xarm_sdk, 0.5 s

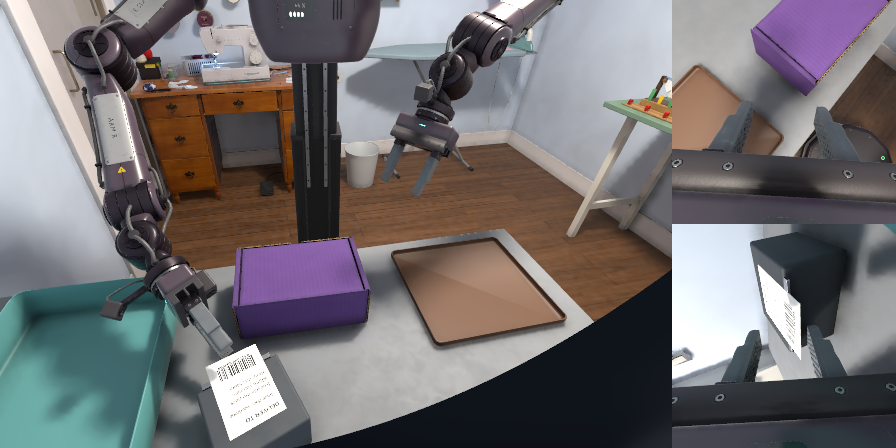R 688 -167 916, 67 63 -39, -36 -18 -92, 45. L 434 146 1030, 40 -43 -81, -74 -68 0, 60. Base. Camera 1003 -33 1371, -79 8 -60, 9 100 1
right.set_servo_cartesian([688.4, -167.4, 915.8, -112.9, 5.9, -49.4])
right.set_gripper_position(345)
left.set_servo_cartesian([433.8, 145.6, 1029.6, 179.9, -35.8, -47.3])
left.set_gripper_position(466)
base.move(0.0, 0.0, 0.0)

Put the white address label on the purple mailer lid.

right.set_servo_cartesian([697.1, -158.8, 911.3, -113.0, 6.1, -49.4])
right.set_gripper_position(36)
left.set_servo_cartesian([433.2, 145.3, 1029.9, 179.9, -35.8, -47.3])
base.move(0.0, -0.1, 0.0)
